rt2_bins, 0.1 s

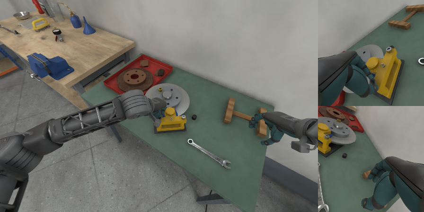R 468 -344 188, 0 -1 -100, 99 16 0, 51, tips 15 14 124, 23 80 125, 6 80 125, -10 40 66. L 554 26 122, 0 -1 -100, -86 51 -1, 5, tips 17 -32 124, 16 -61 125, 7 -45 63, -10 -43 55. Base. Camera 234 5 624, 61 4 -79, 7 -100 0

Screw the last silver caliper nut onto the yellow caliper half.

0 128 128 128 128 128 128 119 128 128 128 128 128 128 128 128 128 128 128 128 128 128 128 129 128 128 230 128 130 128 128 127 128 128 128 128 128 128 128 128 128 128
